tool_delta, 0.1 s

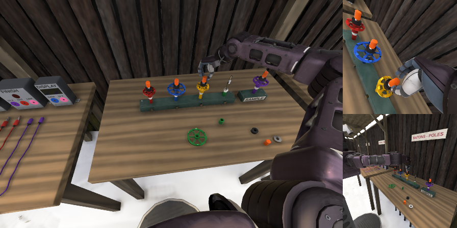R 151 388 523, 0 100 0, -55 0 84, 26, tips 12 19 104, 20 57 106, 5 58 105, -8 34 49, -18 34 44. Base. Camera 562, 0 79 62, 100 0 0

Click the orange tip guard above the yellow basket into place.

R500500494500500500499t500501500i499502500m500501500r500499505l500499503
